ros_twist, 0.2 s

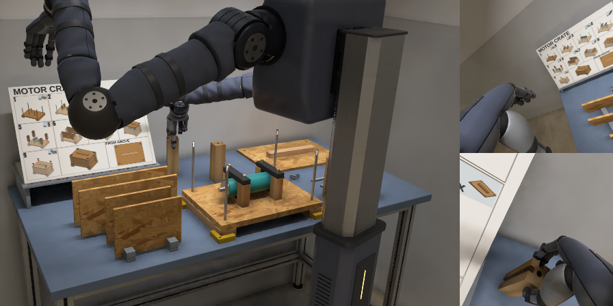R 685 -93 124, 0 0 -100, 84 -55 0, 36, tips 15 18 124, 24 69 126, 6 69 125, -10 40 65, -21 39 59. L 428 446 495, 0 0 -100, -100 0 0, 96, tips 15 12 123, 21 -106 124, 4 -106 125, -13 -107 122, -28 -104 102. Base. Camera -689 988 737, 66 -66 -35, -69 -72 4

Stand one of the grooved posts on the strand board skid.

right_twist: {linear: {x: -0.003, y: 0.002, z: 0.043}, angular: {x: 0.00, y: 0.00, z: 0.00}}
right_gripper: {position: 0.020}
right_thumb: {thumb_x: 0.005, thumb_y: 0.048, thumb_z: -0.015}
right_index: {index_x: -0.003, index_y: -0.024, index_z: -0.012}
right_middle: {middle_x: 0.000, middle_y: -0.026, middle_z: -0.013}
right_ring: {ring_x: 0.000, ring_y: 0.000, ring_z: -0.005}
right_little: {little_x: 0.002, little_y: -0.002, little_z: -0.012}
left_twist: {linear: {x: 0.000, y: 0.000, z: 0.000}, angular: {x: 0.00, y: 0.00, z: 0.00}}
left_gripper: {position: 0.096}
left_thumb: {thumb_x: 0.000, thumb_y: 0.000, thumb_z: 0.000}
left_index: {index_x: 0.000, index_y: 0.000, index_z: 0.000}
left_middle: {middle_x: 0.000, middle_y: 0.000, middle_z: 0.000}
left_ring: {ring_x: 0.000, ring_y: 0.000, ring_z: 0.000}
left_little: {little_x: 0.000, little_y: 0.000, little_z: 0.000}
cmd_vel: {linear: {x: 0.000, y: 0.000}, angular: {z: 0.00}}
